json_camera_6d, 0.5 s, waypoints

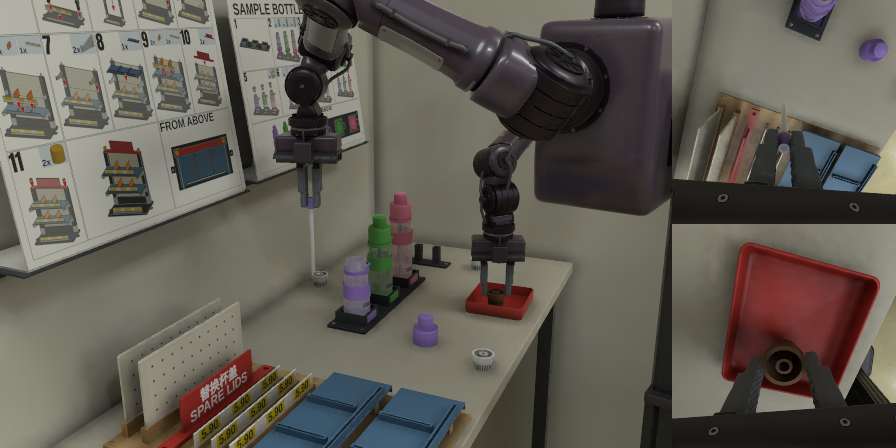R 353 144 1547, 3 96 28, 99 1 -13, 40. L -46 -43 1279, 2 96 28, 98 4 -21, 11. Base. Camera 632, -3 -96 -28
{"right": {"position": [0.353, 0.144, 1.547], "rotation": [0.123, -0.279, 0.952, 0.992, 0.007, -0.126], "gripper": 0.040}, "left": {"position": [-0.046, -0.043, 1.279], "rotation": [0.215, -0.278, 0.936, 0.976, 0.038, -0.213], "gripper": 0.011}, "base": [0.000, 0.000, 0.000]}

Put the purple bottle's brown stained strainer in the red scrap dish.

{"right": {"position": [0.352, 0.151, 1.549], "rotation": [0.123, -0.279, 0.952, 0.992, 0.010, -0.125], "gripper": 0.035}, "left": {"position": [-0.046, -0.043, 1.279], "rotation": [0.215, -0.277, 0.936, 0.976, 0.039, -0.213], "gripper": 0.009}, "base": [0.000, 0.000, 0.000]}
